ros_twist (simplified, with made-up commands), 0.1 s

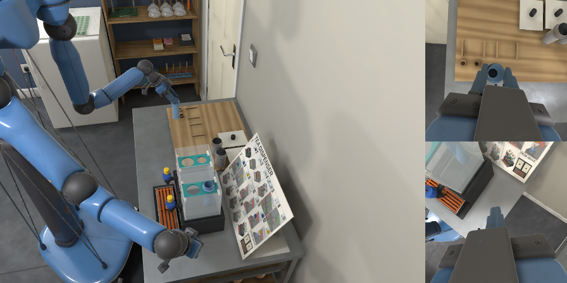R 684 -332 200, 24 52 -82, 91 -42 0, 0. L 436 442 187, 56 13 -82, 22 -98 -1, 35. Base. Camera 785 -861 1194, -8 71 -70, 99 14 3

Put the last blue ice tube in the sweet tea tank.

right_twist: {linear: {x: 0.000, y: 0.000, z: 0.000}, angular: {x: 0.00, y: 0.00, z: 0.00}}
right_gripper: {position: 0.000}
left_twist: {linear: {x: 0.074, y: -0.171, z: 0.114}, angular: {x: -0.01, y: -0.06, z: 0.14}}
left_gripper: {position: 0.030}
cmd_vel: {linear: {x: 0.000, y: 0.000}, angular: {z: 0.00}}
